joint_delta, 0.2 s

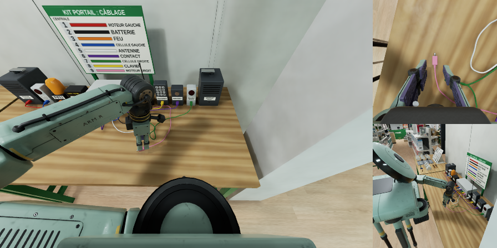R joints -96 108 78 135 -105 -96 -149, 506 183 61, -7 20 -98, 94 33 0, 38. Torso joints 580. Base. Head 0 50. Camera 233 0 505, 64 0 -77, 0 -100 0

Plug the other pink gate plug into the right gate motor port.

R501498506502506503498500 B500500500
